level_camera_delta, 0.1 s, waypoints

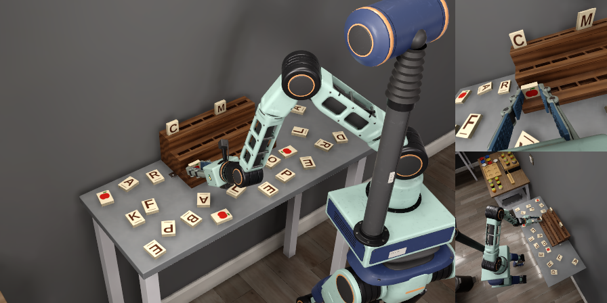R -89 1183 1407, -53 50 69, 80 0 61, 39. Base. Camera 1245, 0 62 78, 100 0 0

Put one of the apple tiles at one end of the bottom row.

R500501500500500499514
